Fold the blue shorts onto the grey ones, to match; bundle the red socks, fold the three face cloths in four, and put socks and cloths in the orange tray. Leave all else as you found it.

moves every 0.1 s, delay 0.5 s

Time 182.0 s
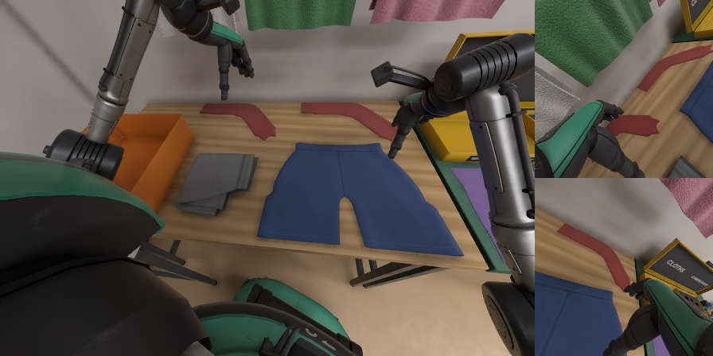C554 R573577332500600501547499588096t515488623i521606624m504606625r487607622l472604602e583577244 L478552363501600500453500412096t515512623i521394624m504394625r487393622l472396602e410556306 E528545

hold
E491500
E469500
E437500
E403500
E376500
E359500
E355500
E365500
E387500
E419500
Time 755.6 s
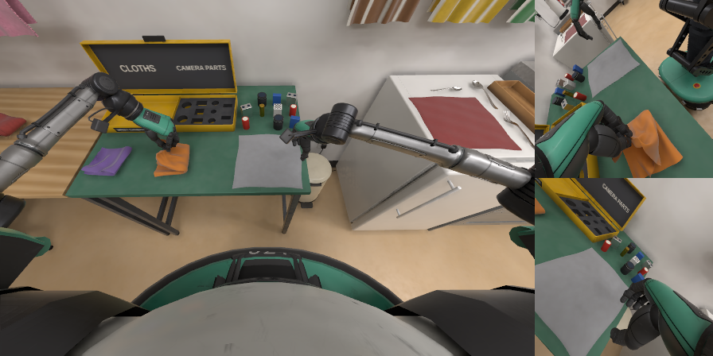C560 R527610341500600500476500597047t515516625i521578625m504578625r488579621l473581609e608557275 L418616348478598498403478492000t513461625i521450625m503448626r488453622l472451609e391560269 E500557

L512499501500500503500
L507499500
hold
hold
hold
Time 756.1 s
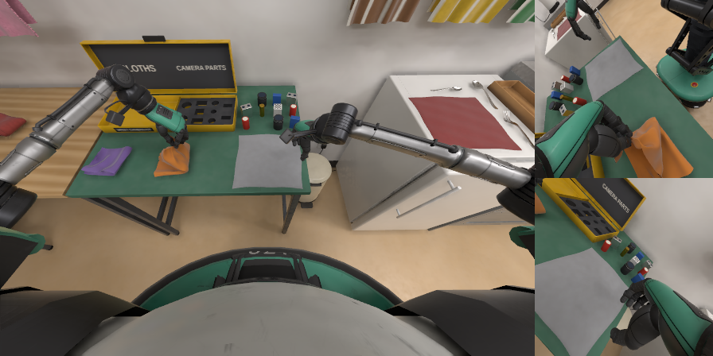C560 R527610341500600500476500597047t515516625i521578625m504578625r488579621l473581609e608557275 L426614349471596498404471494000t513461625i521450625m503448626r488453622l472451609e393561273 E500557

L500500500
hold
L503500501500500501500
L508500501500500502500
L512500502499501503500
L515501502499501504500
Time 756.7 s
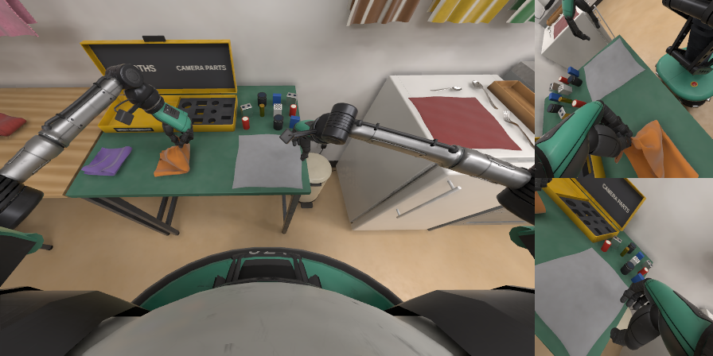C560 R527610341500600500476500597047t515516625i521578625m504578625r488579621l473581609e608557275 L429613349469595498405469493000t513461625i521450625m503448626r488453622l472451609e394561273 E500557

L518502503500501505500e508499510
L519503503500501505500
L520504504500501505500
L520505504500500505500
L521506504500501505500
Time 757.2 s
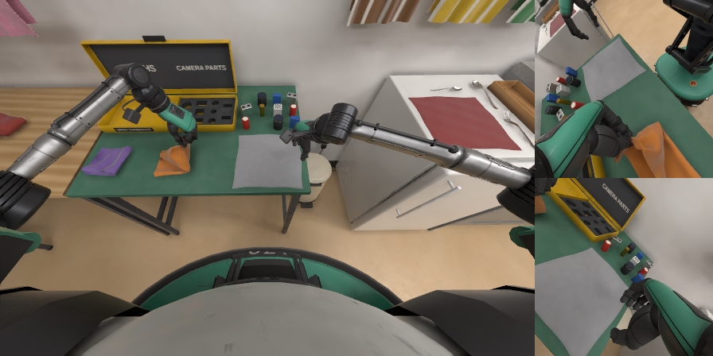C560 R527610341500600500476500597047t515516625i521578625m504578625r488579621l473581609e608557275 L433614350465594497406465494000t513461625i521450625m503448626r488453622l472451609e397562276 E500557

L521507504500501505500
L520509504500501505500
L519513504500501505500
L518514504500501505500
L516514504500501505500
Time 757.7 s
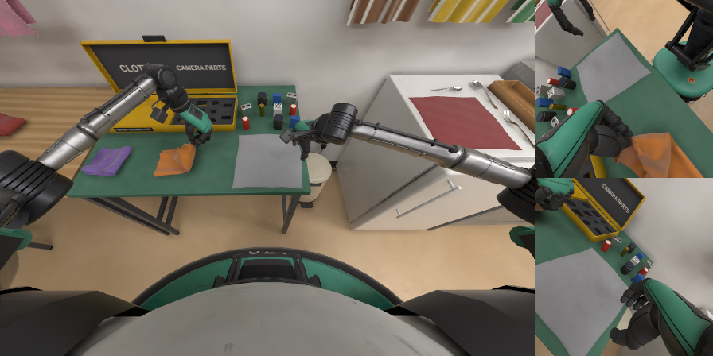C560 R527610341500600500476500597047t515516625i521578625m504578625r488579621l473581609e608557275 L443616352457590498410457496000t513461625i522450625m503448626r488453622l472451609e404562282 E500557

L514513504500501505500
L512513503500500505500
L510512502500500505500
L508510502500500504500
L506507502501500503500
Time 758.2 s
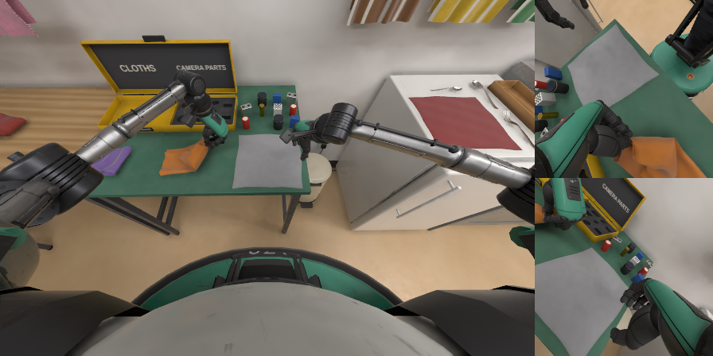C560 R527610341500600500476500597047t515516625i521578625m504578625r488579621l473581609e608557275 L453623354448586498414448498000t512461625i522450625m503448626r488453622l472451609e413564287 E500557

hold
L501501500
L500500500500501500500
hold
hold
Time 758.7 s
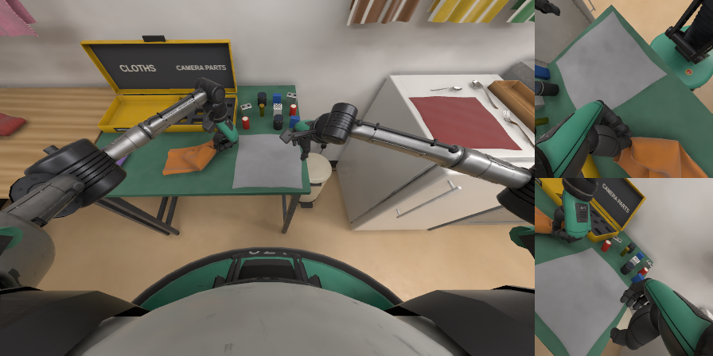C560 R527610341500600500476500597047t515516625i521578625m504578625r488579621l473581609e608557275 L457628355441581498419441497000t512461625i522450625m503448626r488453622l472451609e420566290 E500557

hold
L502501500t506472487i498515493m501508495r500498500l500498501
L503503500500499499500t504489495i499501499m501496498r499492500l498490502
L505504500t503511499i500483501m501485500r499474502l499480501
L505504500500500498500t503521500i501478500m501480500r499475500l501474499
L506503500500500497500t503525501i500478500m500484500r501481500
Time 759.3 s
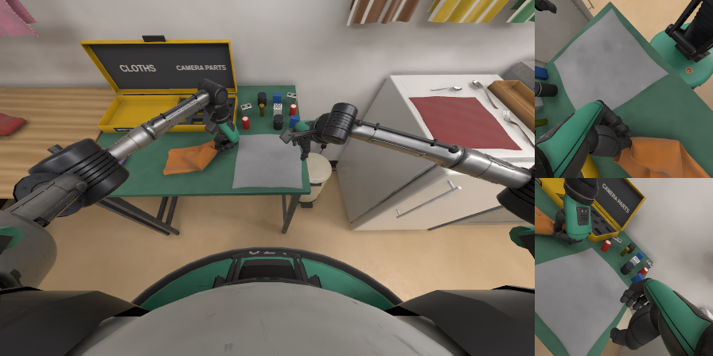C560 R527610341500600500476500597047t515516625i521578625m504578625r488579621l473581609e608557275 L458629356441581498419441498000t512461625i522450625m503448626r488453622l472451609e421566290 E500557

L506501500500500497500t501516501i500486499m500489500r501492498
L506500499500500497500t500505500i500495499
L505499499500500496500m500498500
L504499500501500495500r500499500
L504498500501500495500
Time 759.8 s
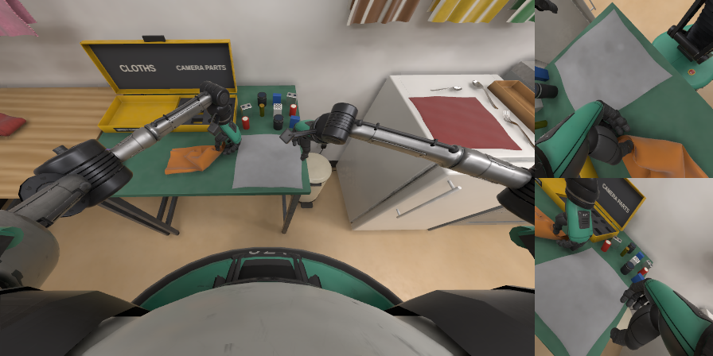C560 R527610341500600500476500597047t515516625i521578625m504578625r488579621l473581609e608557275 L460630356444583498418444497032t515477624i521430626m504429626r487428622l472426610e422567290 E500557

L503497500500500496500
L502497500500500496500
L501498500
hold
hold
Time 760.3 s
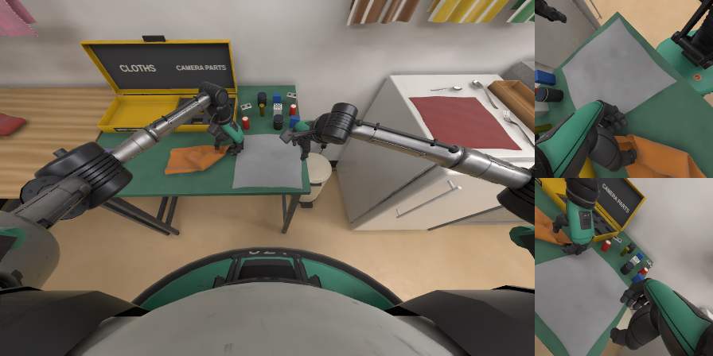C560 R527610341500600500476500597047t515516625i521578625m504578625r488579621l473581609e608557275 L463630356450587498414450497042t515482624i521425625m504425625r487424622l473423609e421567289 E500557

L500497500500499498500t500505500i500495500m500495500r500495500l500495500
R501500500 L500494499500499497500
R502500500 L500492499500499496500l500495500
R502499499 L500491499500498495500m500498500l500498500
R502499499 L500491499500497494500
R503500500 L500491499501497494500
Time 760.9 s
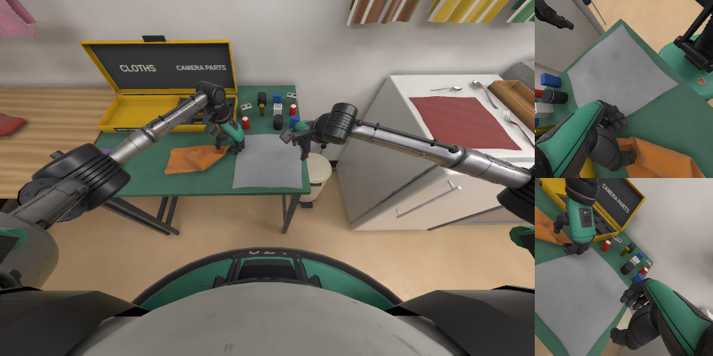C560 R527610341500600500476500597047t515516625i521578625m504578625r488579621l473581609e608557275 L464630356453588498412453497042t515482624i521425625m504425625r487424622l473423609e420568289 E500557

R503500500 L500491499501496495500
R503500500 L501491499500495494500
R503500499 L501492498500495494500
R503500499 L501492498501494494500
R503499500 L500492498501493494500
